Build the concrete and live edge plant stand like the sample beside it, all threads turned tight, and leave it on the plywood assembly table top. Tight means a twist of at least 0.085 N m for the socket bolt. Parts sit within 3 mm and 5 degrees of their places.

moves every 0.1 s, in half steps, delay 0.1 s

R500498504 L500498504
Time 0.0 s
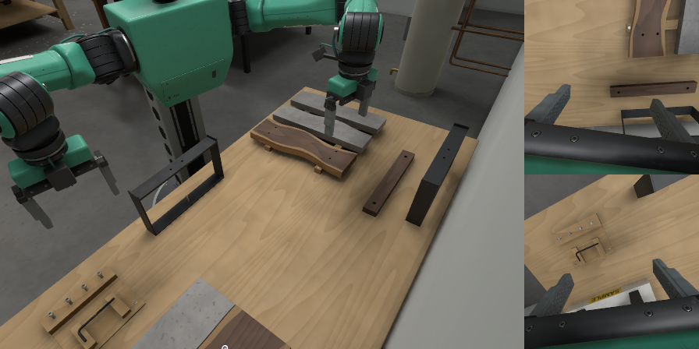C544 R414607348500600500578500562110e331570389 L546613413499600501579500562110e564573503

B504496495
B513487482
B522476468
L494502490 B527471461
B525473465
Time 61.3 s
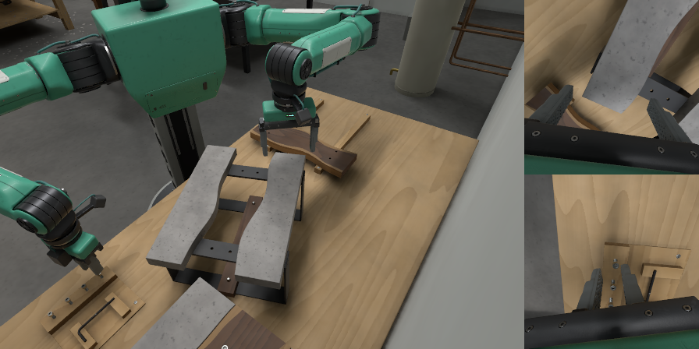C544 R394663350501600500593499462026e310581384 L512623404500600499401499489103e565580480

L528526607502462500503
L526536603500462500500
L524548601500460502500
L524556599502460502500
L524560597502462500500
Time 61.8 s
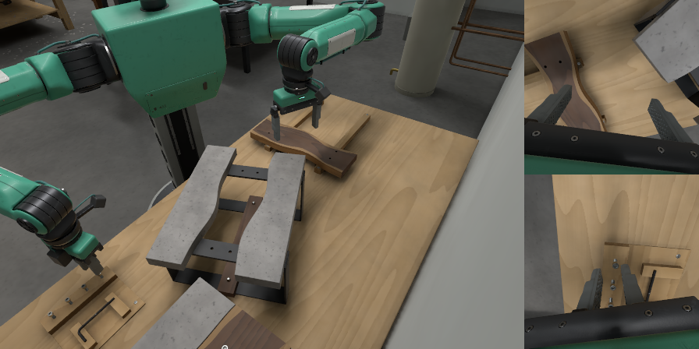C544 R394663350501600500593499462026e310581384 L518630431500600498411499455106e575584506

L522558592502462500500
L522560592502462500503
L522562592500462500500
L520562582500466500500
L515562564500474500500e494510574
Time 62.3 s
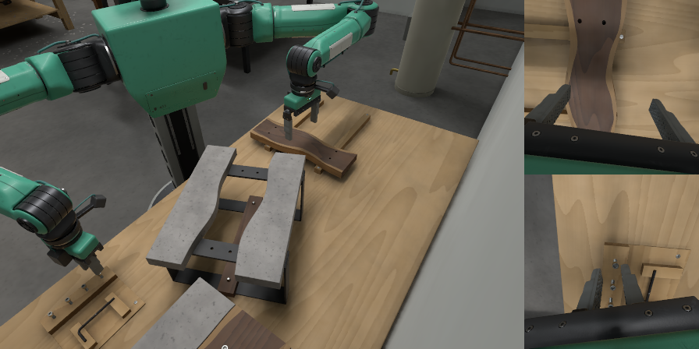C544 R394663350501600500593499462026e310581384 L525647456500600499432500427109e577592533

L509560542500484500500e493512544
L504554520500492500500e496516516
L502540506
L500518502
hold
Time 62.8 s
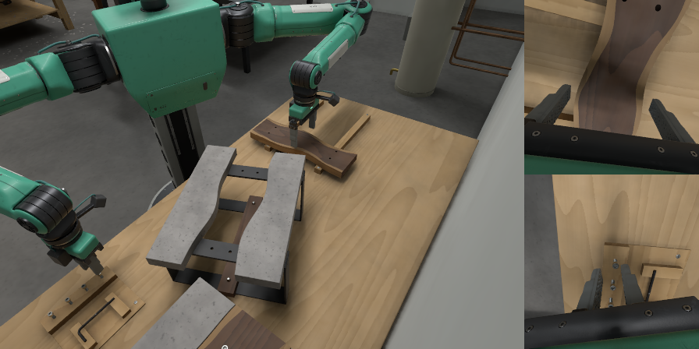C544 R394663350501600500593499462026e310582384 L527662465500600499443499418109e576596544

hold
hold
L500498500
L500498498
hold
hold
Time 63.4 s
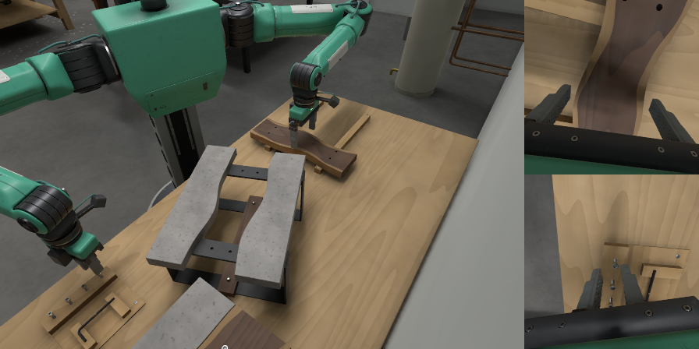C544 R394663350501600500593499462026e310582384 L527662465500600499443499418109e576596544

hold
L500510502502500500500
L500522502
L500524502
L498518502
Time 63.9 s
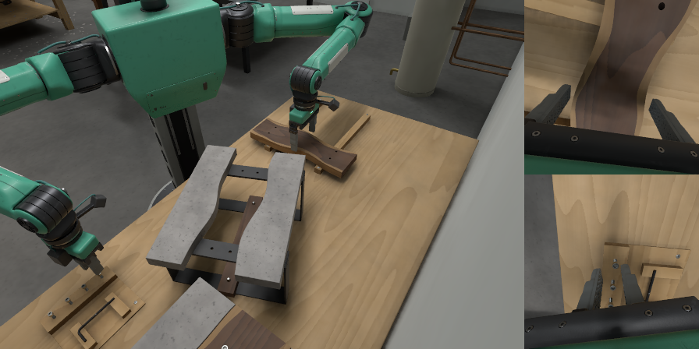C544 R394663350501600500593499462026e310582384 L527665465500600500443500418109e576597543

L498510502
hold
hold
L500498502500500502460
L500498502500500502460
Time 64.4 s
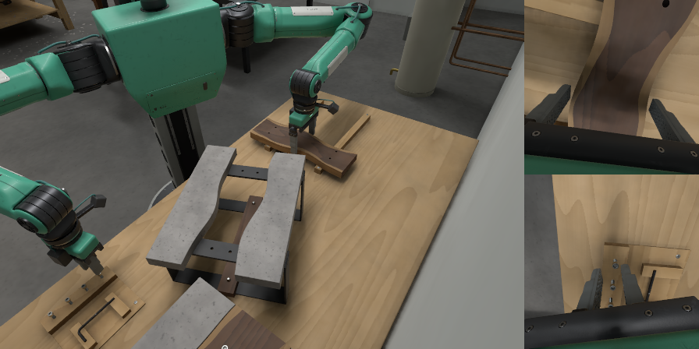C544 R394663350501600500593499462026e310582384 L527667465500600500443500418107e576598542

L500498502500500500460
L500498502500500500490
L500498502500500500490
L500490502500500500490
L500482502
L498472500
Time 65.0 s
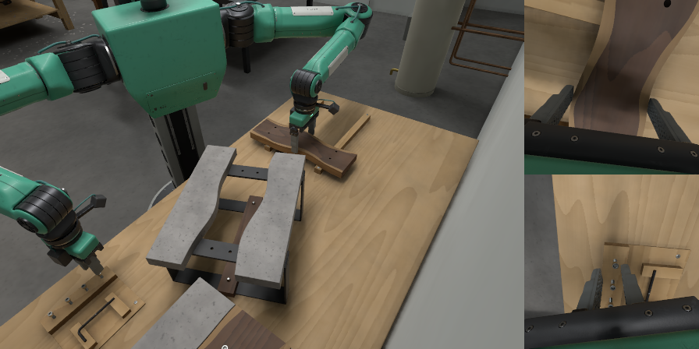C544 R394663350501600500593499462026e310582384 L527667465499600501443500418102e576598543

L498466500
L500458500
L500462502
L498476502
L498488502
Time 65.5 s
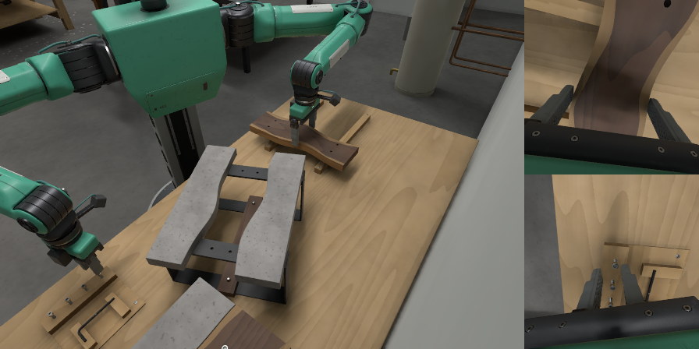C544 R394663350501600500593499462026e310582384 L527659465499600501443500418102e576595543

hold
hold
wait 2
L498498502
hold
hold
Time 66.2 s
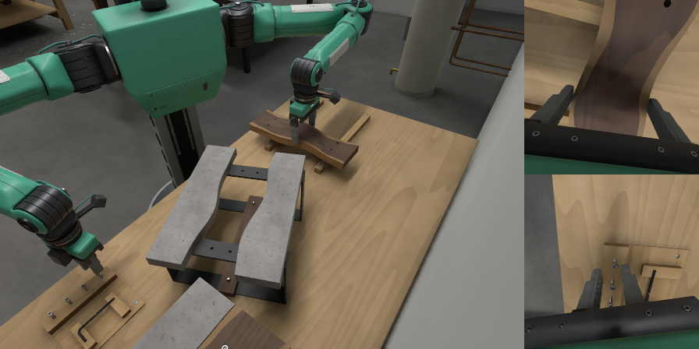C544 R394663350501600500593499462026e310582384 L527658465499600501443500418102e576595543

hold
L502480488500506500500
L507464470500512500500
L513448452498516500500
L515438442498518500500e505474448
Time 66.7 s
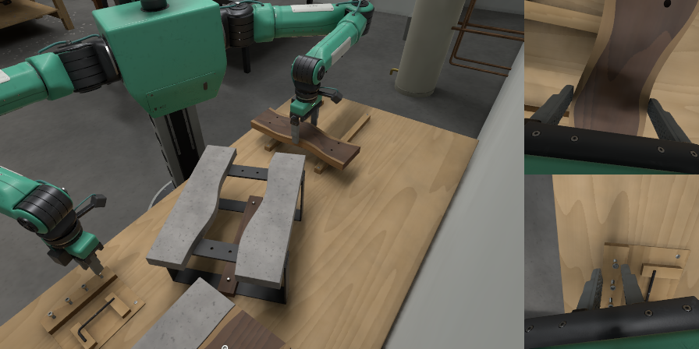C544 R394663350501600500593499462026e310582384 L528654461499600501438500421102e577594540

L515430436500522500500
L517426432500524500500
L517424430498524500500
L517424430498522500500
L511426428498524500500
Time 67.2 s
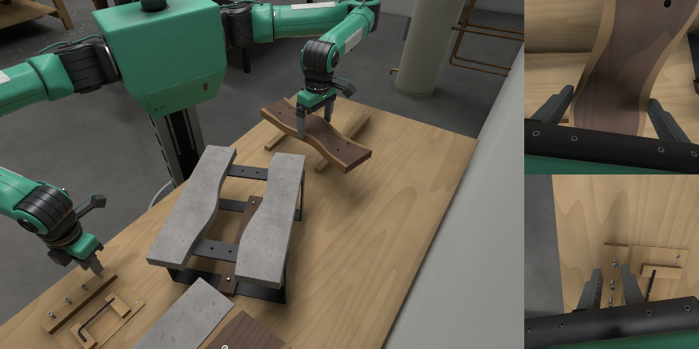C544 R394663350501600500593499462026e310582384 L533637443499600501423500436102e577588526

L504430424498526500500
L490438422500528500500
L476446419500528500500
L458458417498528500500e474474403
L446470421498528498500e470480405
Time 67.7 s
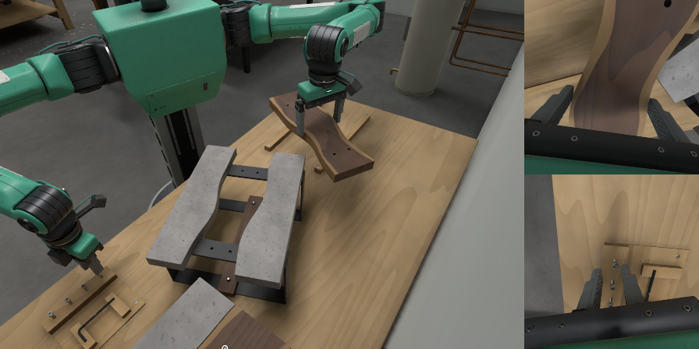C544 R394663350501600500593499462026e310582384 L531621422499600501409499458102e574582505

L435480427498526500500e464486405
L429490429500526500500e460492407
L425494430498524500500e456492411
L423496432498524500500
L425496434500524500500
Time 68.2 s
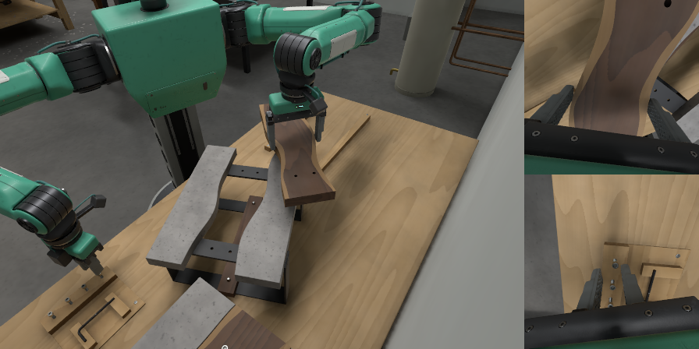C544 R394663350501600500593499462026e310581384 L513619402499600501402500481102e565578481

L425496434500524500500
L423496434500524500500
L423496434498524502500
L425494434498524502500
L429496437498524500500
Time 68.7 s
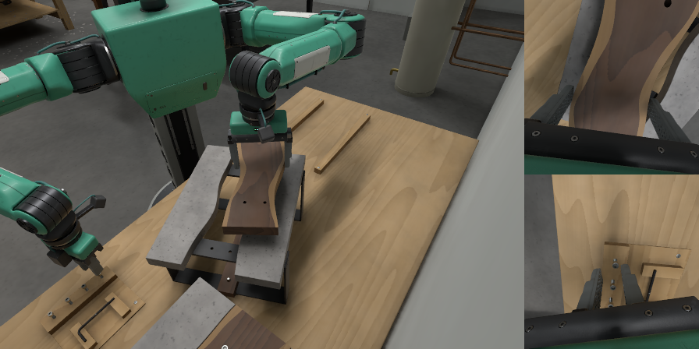C544 R394663350501600500593499462026e310581384 L493619384499600501400499503102e549577460

L439510447500520500500
L453524459500516500500
L474534477
L492532494498502500500
L502520502
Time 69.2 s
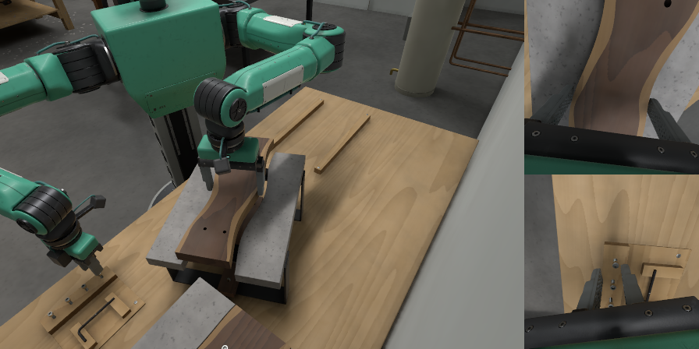C544 R394663349501600500593499462026e310581384 L480625372500600501402499518102e535579447

hold
hold
hold
hold
L502494504
L504492506
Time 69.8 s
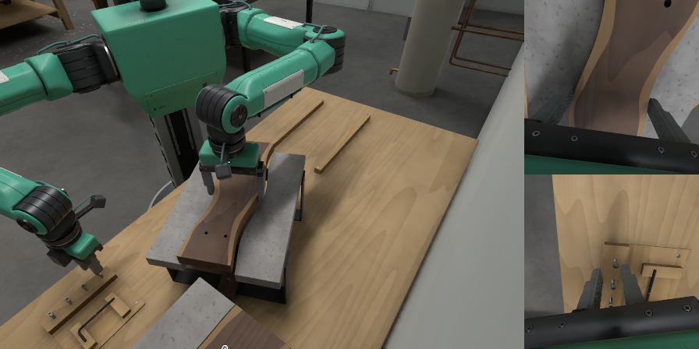C544 R394663350501600500593499462026e310581384 L480627372500600501402500518102e535580447

hold
hold
hold
L500498502502500500500
L500500504
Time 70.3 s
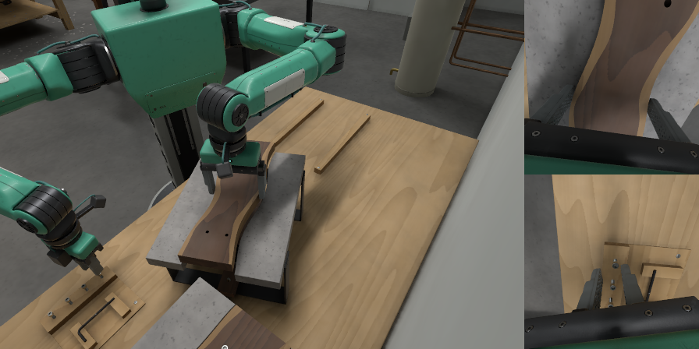C544 R394663350501600500593499462026e310581384 L481627372500600501402500518102e535580447

L500502504502500500500
L500502504
L500500502
L500500502
L502502504
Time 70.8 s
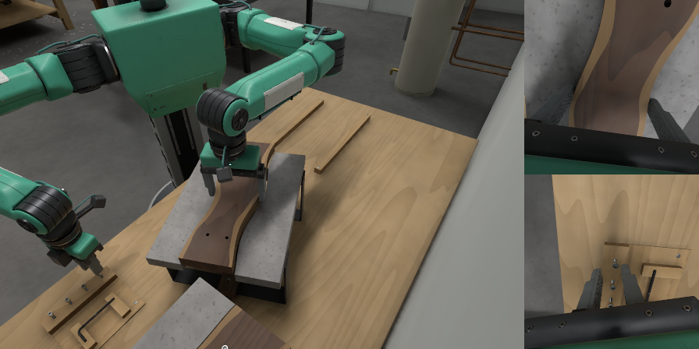C544 R394663350501600500593499462026e310581384 L481628372500600502402499518102e535581447

L502506504
L502510504
L500512504
L500506504
L500500502
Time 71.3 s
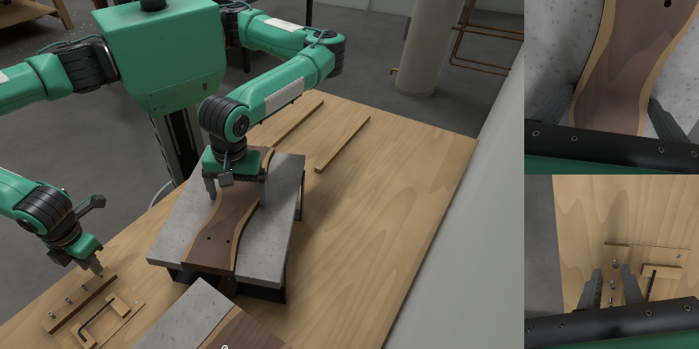C544 R394663350501600500593499462026e310581384 L481632372500600502402499518102e535583447

L500498502
L500498504
hold
hold
hold
R506508502 L500498502500500500510
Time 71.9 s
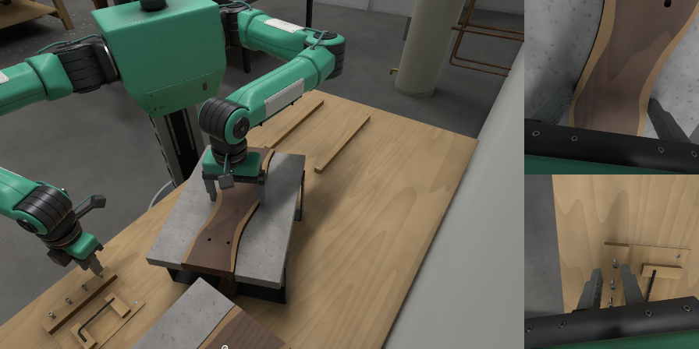C544 R394663350501600500593499462026e310581384 L481633372500600502402499518102e535583447

R510520500498498502500
R508524500
R504520500
R502510502
hold
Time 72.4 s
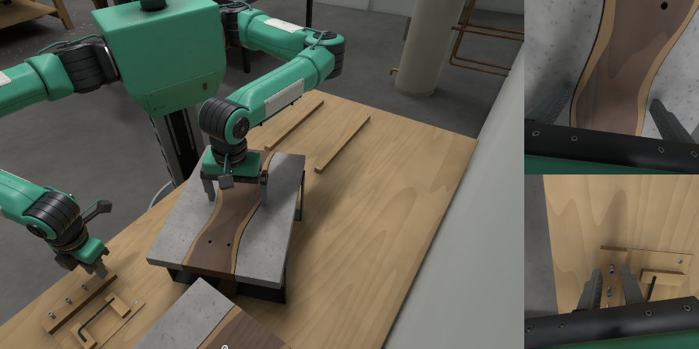C544 R395667349500600500593500463026e313582382 L481633372500600502402499518110e535583447

hold
R500496502500500500474
hold
R500498502
hold
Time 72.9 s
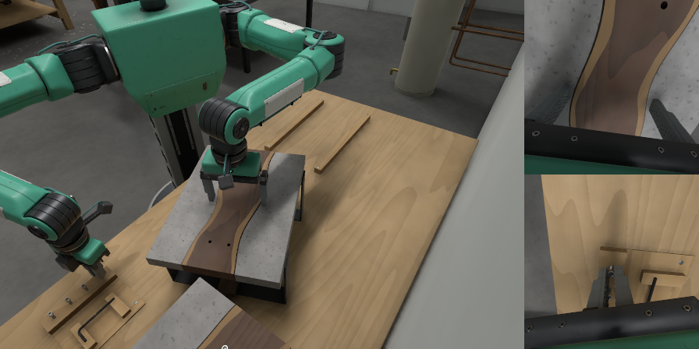C544 R395668349500600500593500463009e313582382 L481633372500600502402499518110e535583447

L502494504
L506474504
L516452504500500500484
L550452507
L586464510498500500475
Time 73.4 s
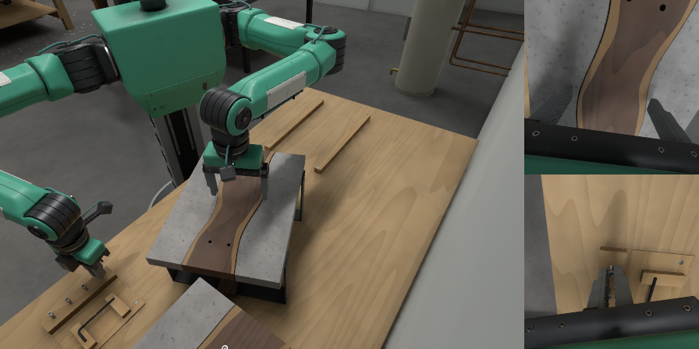C544 R395668349500600500593500463008e313582382 L483627372500600502402499518095e535581447

L608478510
R502496502 L614484510498500500484
R500484502 L612488510
R500470502 L612488512500500500485
R500466502 L612488512
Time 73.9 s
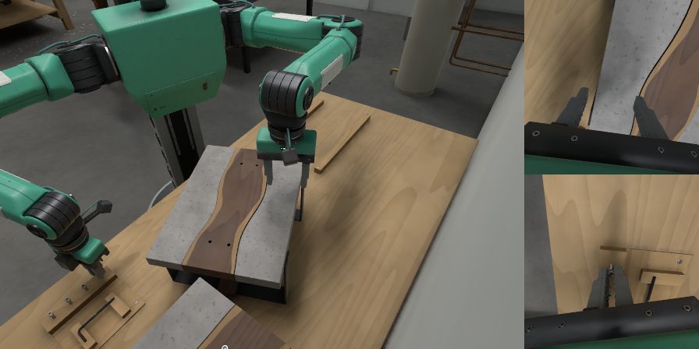C544 R395666349500600500593500463008e313582382 L511622374500600501402499518053e547579457

R500470502 L614488512498500500485
R500480502 L612490510
L606490510500500498493
L584490510500500498500
L558492507
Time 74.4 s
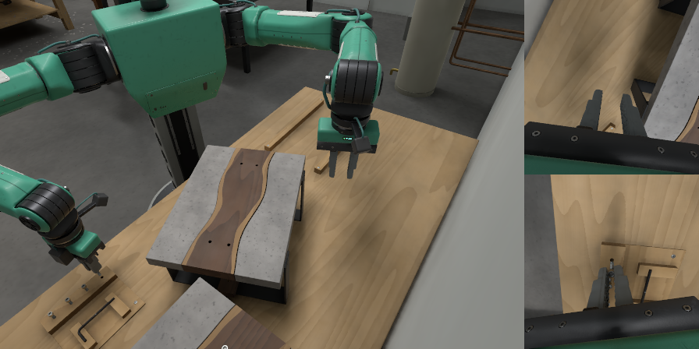C544 R395661349500600500593500463008e311581383 L540620376500600501402500518026e555579466

L530496505
L510498504
hold
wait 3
R502498504
R504498504
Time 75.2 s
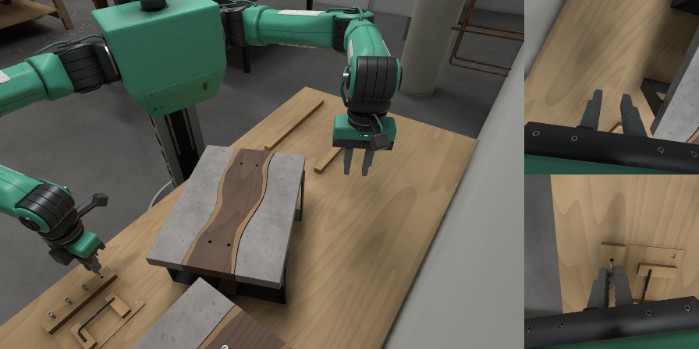C544 R395661349500600500593500463008e311581383 L545619377500600500402500518026e557578468

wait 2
R500498502
hold
R508490506500496500500
R522474514500490500500
R541456525500480500500
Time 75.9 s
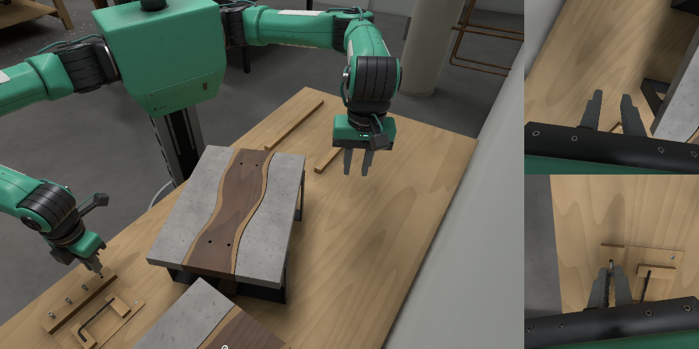C544 R396661350500600500593500464008e312581382 L545619377500600500402500518026e557578468

R557442533500474500500
R567432537500468500500e547466475
R567430539500466500500e553464475
R569426541500466500500e552460477
R569428541500466500500e558462477
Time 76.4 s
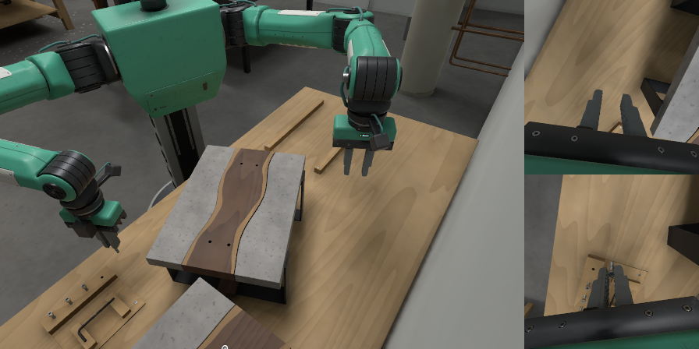C544 R410647357500600500599500488008e321574378 L545619377500600500402500518026e557578468

R569428541500466500500e560460479
R569428539500466500500
R569430541500466500500
R573432544500466500500
R575440544502466500500e576464486
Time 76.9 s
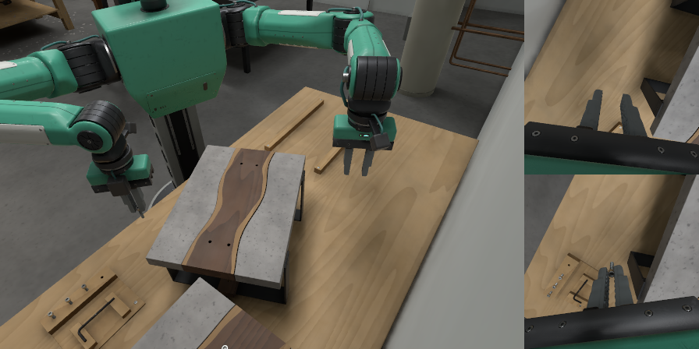C544 R429628368500600499598500519008e336564373 L545619377500600500402500518026e557578468

R581446546502464500500e582462488
R583456548500464500500e586468490
R587464552500464500500e592474492
R589474552500464498500e596480496
R589484552500464498500
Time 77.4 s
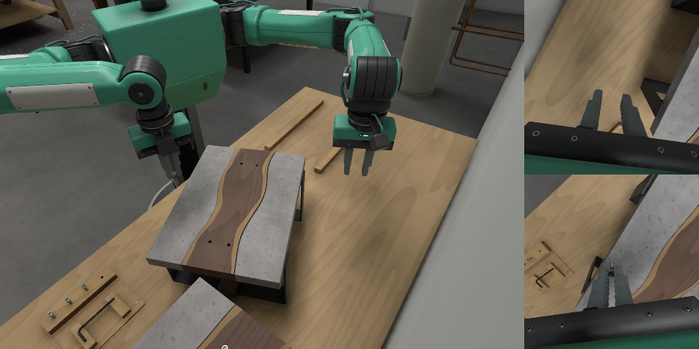C544 R450615380500600500587500549008e357555370 L545619377500600500402500518026e557578468

R591492554500464498500
R589498552500466500500
R591498552500468500500e602498510
R591498554500466500500e602498516
R583504550500468498500e594506518
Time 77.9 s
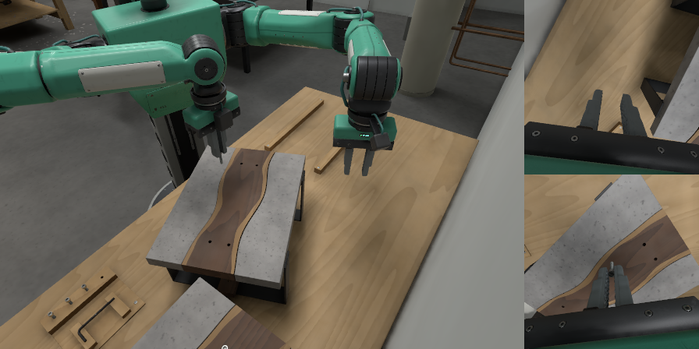C544 R474614393500600500567500574008e384552371 L545619377500600500402500518026e557578468

R573516544500472498500
R551528531500480498500
R526538517
R506532504
R498516502
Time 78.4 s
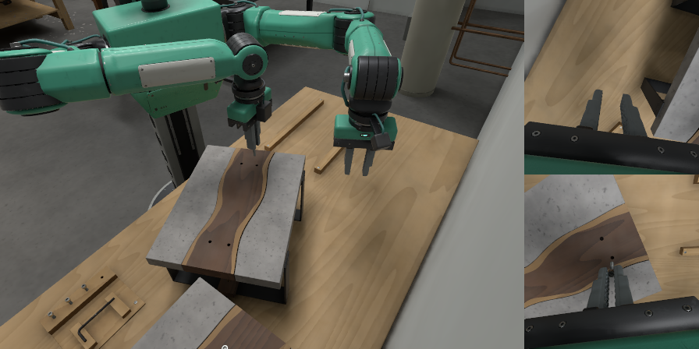C544 R491619402500600500550500587008e402556374 L546619377500600500402500518026e557578468

hold
hold
hold
hold
R496500498500498500500
hold
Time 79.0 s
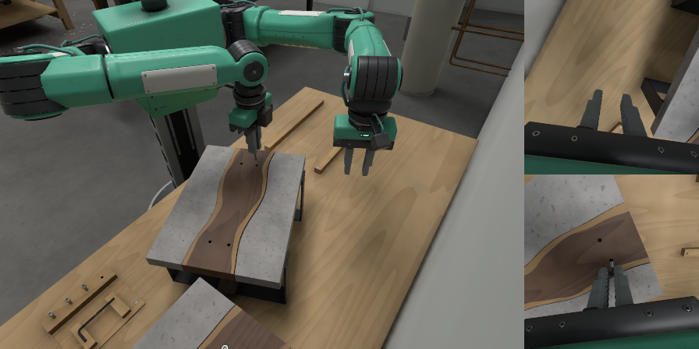C544 R491621403500600500550499587008e402557374 L546619377500600500402500518026e557578468

hold
R496498502
hold
hold
R502508500
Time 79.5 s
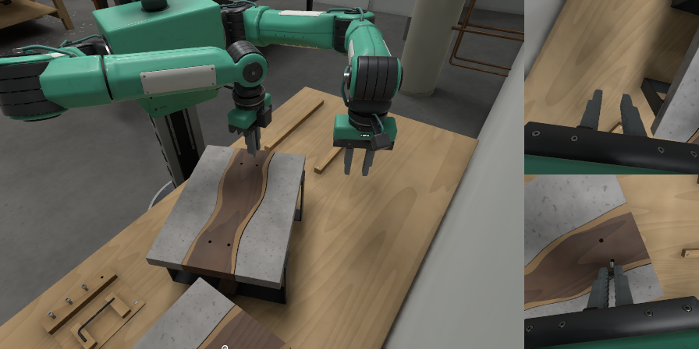C544 R490621402500600500549499587008e401557374 L545619377500600500402500518026e557578468

R504520500
R502526500
R498522500
hold
hold
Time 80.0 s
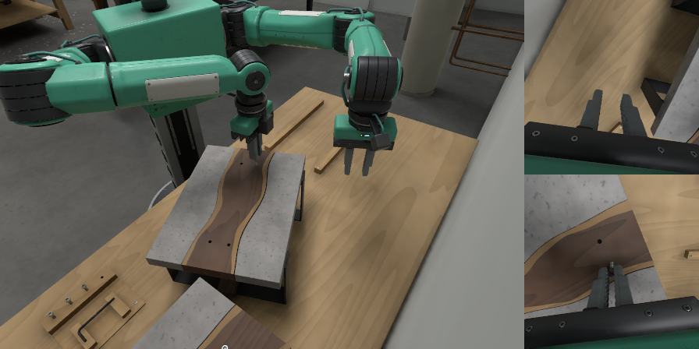C544 R491626402500600501549499587008e403560373 L546619377500600500402500518026e557578468

R498498502
hold
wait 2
R500512500
R500524500
R498526500498498500500
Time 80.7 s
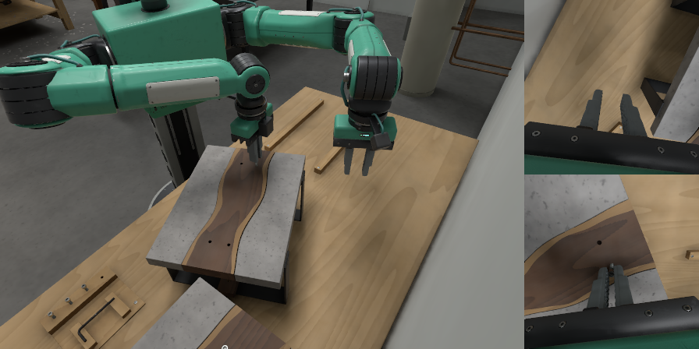C544 R491628402500600500549500587008e403560373 L545619377500600500402500518026e557578468

R498518502498506500500
R498508502500546500500e504490504
R498502502500588498500
R498500502500610500500
R498500502500614500500e502480508
